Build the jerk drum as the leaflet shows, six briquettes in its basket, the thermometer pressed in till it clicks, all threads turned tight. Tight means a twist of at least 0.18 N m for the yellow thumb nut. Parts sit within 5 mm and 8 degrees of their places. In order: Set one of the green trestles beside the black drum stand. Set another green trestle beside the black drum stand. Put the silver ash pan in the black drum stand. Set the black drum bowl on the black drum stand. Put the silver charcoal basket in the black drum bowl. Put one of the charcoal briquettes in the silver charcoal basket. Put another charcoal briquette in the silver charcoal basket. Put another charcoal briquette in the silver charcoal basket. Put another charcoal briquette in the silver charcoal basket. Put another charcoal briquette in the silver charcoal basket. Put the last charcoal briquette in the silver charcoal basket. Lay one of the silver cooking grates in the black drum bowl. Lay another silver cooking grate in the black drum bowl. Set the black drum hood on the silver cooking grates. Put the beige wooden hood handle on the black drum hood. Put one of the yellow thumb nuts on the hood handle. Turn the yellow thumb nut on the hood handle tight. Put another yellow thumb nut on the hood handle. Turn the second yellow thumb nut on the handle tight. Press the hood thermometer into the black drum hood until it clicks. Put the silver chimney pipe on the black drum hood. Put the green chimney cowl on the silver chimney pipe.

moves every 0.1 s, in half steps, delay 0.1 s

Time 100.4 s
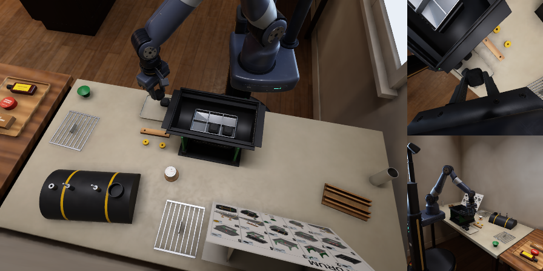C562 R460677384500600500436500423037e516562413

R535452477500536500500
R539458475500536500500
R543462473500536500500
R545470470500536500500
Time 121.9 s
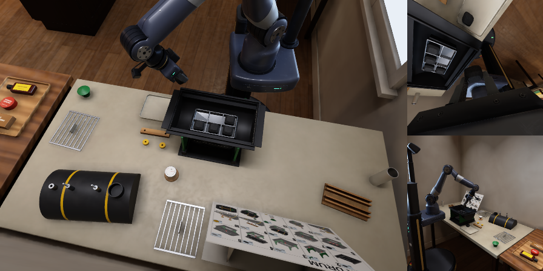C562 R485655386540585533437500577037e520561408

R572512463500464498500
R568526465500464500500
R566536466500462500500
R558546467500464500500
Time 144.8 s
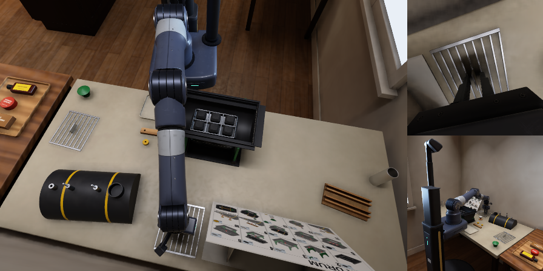C562 R484716271500600500402500519024e477624348

hold
R500498502500500500476
hold
hold
hold
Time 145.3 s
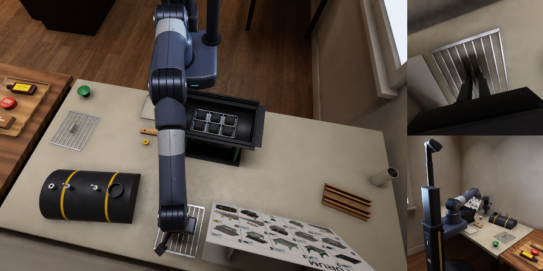C562 R484716271500600500402500519011e477624348

hold
hold
R499484504
R497460506
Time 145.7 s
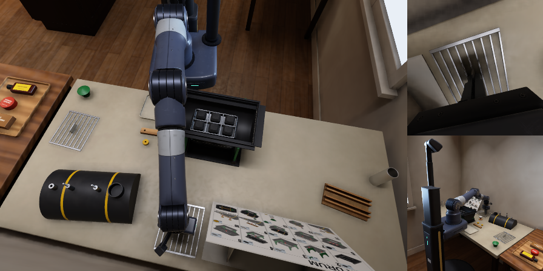C562 R484716271500600500402500519003e477624348

R495434521
R491418543
R491412562
R495414571
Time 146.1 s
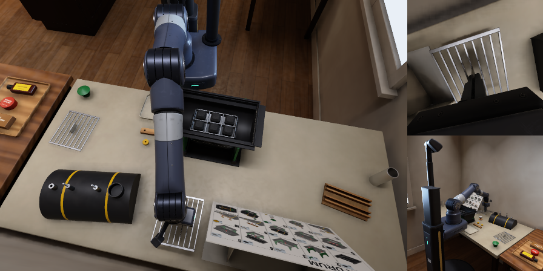C562 R483702278500600500402500519003e477609352

R501420574
R508422578
R518426578
R526428579
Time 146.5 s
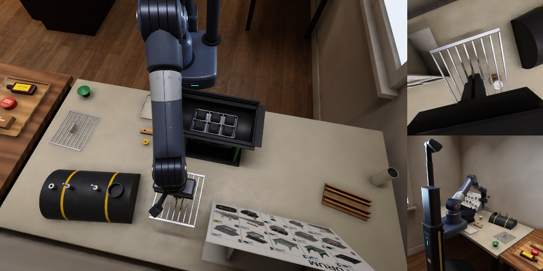C562 R483685294500600500402500519003e477586365

R534430578
R540432578
R546438577
R550440576
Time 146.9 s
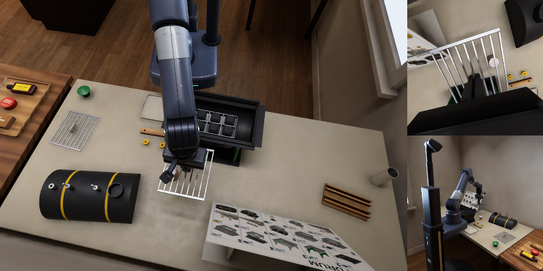C562 R491671311500600500402500519003e479570380

R554446578
R558452579
R562462579
R566472580
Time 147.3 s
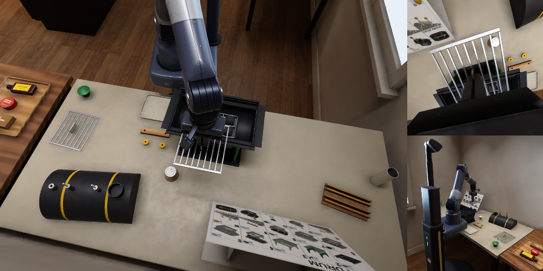C562 R504660328500600500402500519003e483559396

R569484582
R568498580
R568514578
R566528574
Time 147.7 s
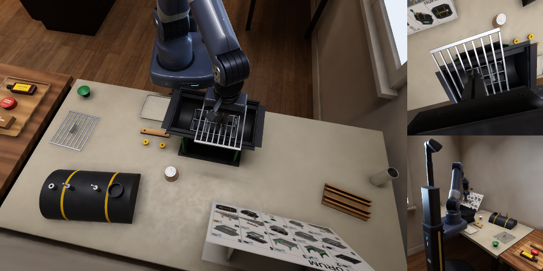C562 R519659345500600500402500519003e486555408

R556538566
R542540549
R528534531
R512520515
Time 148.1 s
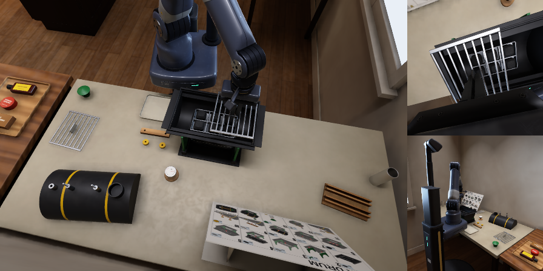C562 R530667358500600500402500519003e491555411

R502506504
hold
R498498500
hold
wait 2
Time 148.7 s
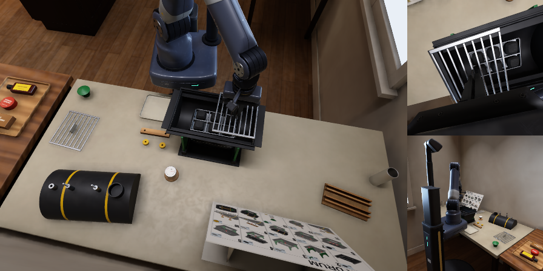C562 R531669359500600500402500519003e493555410

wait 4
R497522504500502500500
R495546507
R497548506500502500500
R498534502
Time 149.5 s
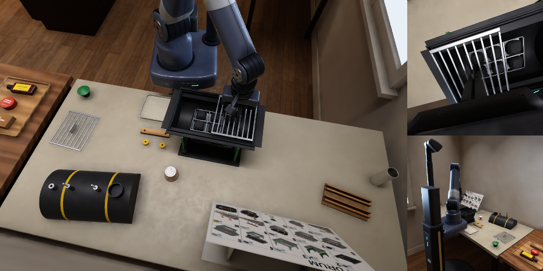C562 R531676360500600500402500520003e494557407

R500520500
R502510500
R502508502
R498508502
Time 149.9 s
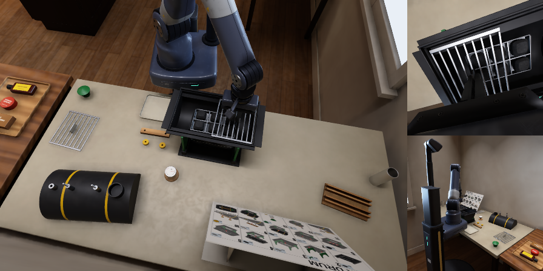C562 R532681360500600500402500521003e497559404

hold
hold
hold
R498500502500500500515
hold
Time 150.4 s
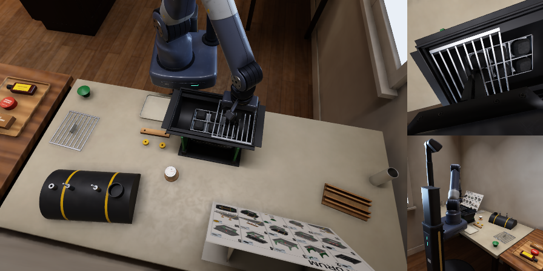C562 R531682360500600500402500521003e498559403

hold
hold
R496484500
R494460501
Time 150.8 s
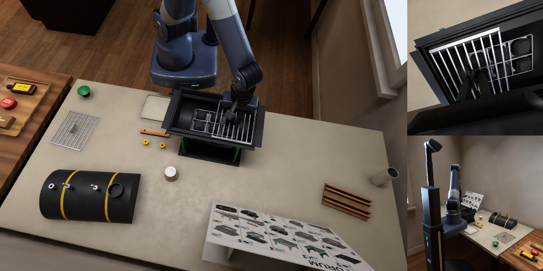C562 R531682360500600500402500521018e498559403

R480438500
R454424504500502498500
R430426505500502500505
R412436507500502500500
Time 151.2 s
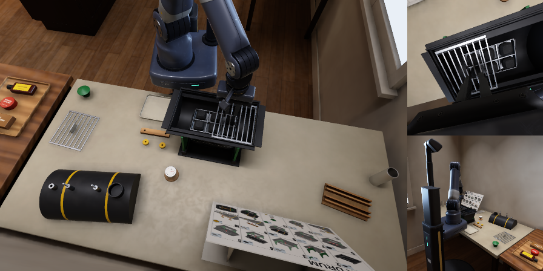C562 R525668360501600500402501521018e490554411

R404452506
R398466507
R392478505
R390490506500502502500
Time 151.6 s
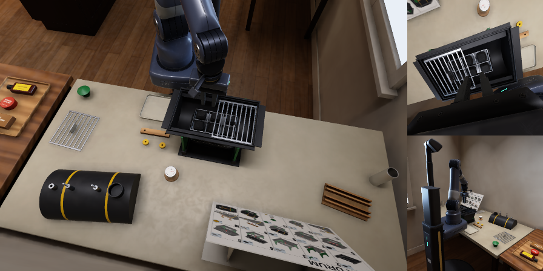C562 R504658361501600500402501522023e478550423

R390500506
R390506508
R392512507
R392518505
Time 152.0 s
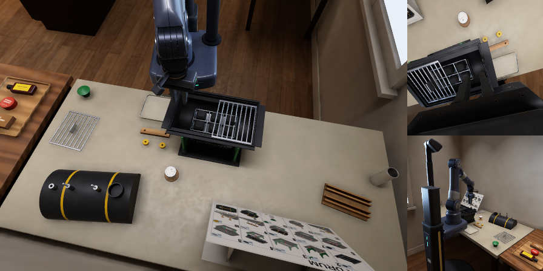C562 R480658363501600500403501523023e473549429

R390522504
R390524504500502502500
R392528505
R394532505
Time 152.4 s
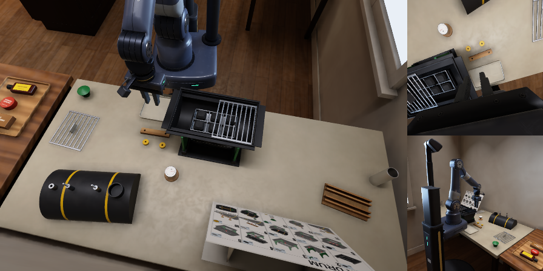C562 R456663364501600500403501524023e470549427

R394532505
R394534503
R396536505
R396538505
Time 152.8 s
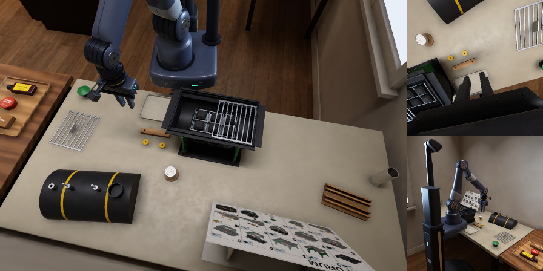C562 R434670365501600500403501524023e462551419

R396538505500502502500
R396540503
R396542503
R396542503
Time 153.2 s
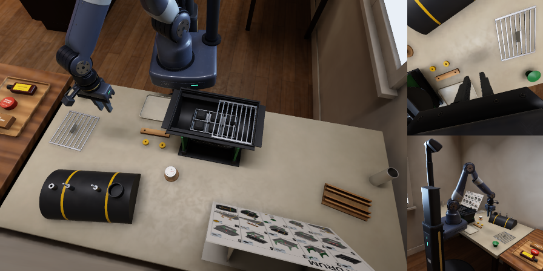C562 R411678366501600500403501525023e449556410

R398542505
R400544504
R402546504498502502500
R402548504
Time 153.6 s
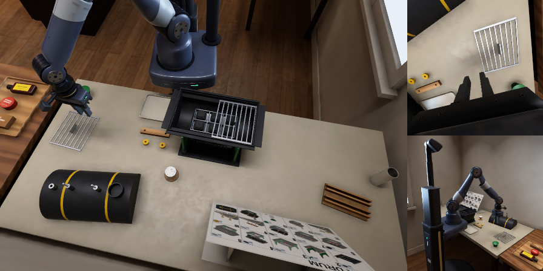C562 R389687367501600500403501525023e433564404

R408548503
R420544504
R440536503
R466526502500502500500
